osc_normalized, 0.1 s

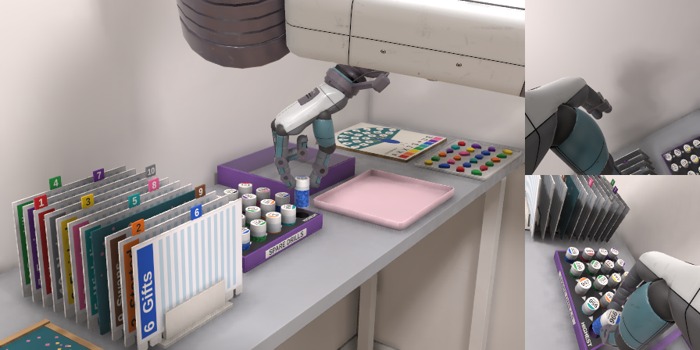R 779 -140 899, 0 -1 -100, 75 66 -1, 10, tips 21 36 153, 24 76 155, 9 55 80. L 832 67 1324, 0 0 -100, -100 0 0, 119, tips 22 14 152, 30 -130 154, 6 -130 154. Camera 145 890 1325, 54 -78 -33, -82 -57 0

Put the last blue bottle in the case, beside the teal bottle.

[0.002, 0.002, -0.011, 0.000, 0.000, 0.000, 1.00, 0.000, 0.000, 0.000, 0.000, 0.000, 0.000, 0.000, 0.000, 0.000, 0.000, 0.000, 0.000, 0.000, 0.000, 0.000, -1.00, 0.000, 0.000, 0.000, 0.000, 0.000, 0.000, 0.000, 0.000, 0.000]
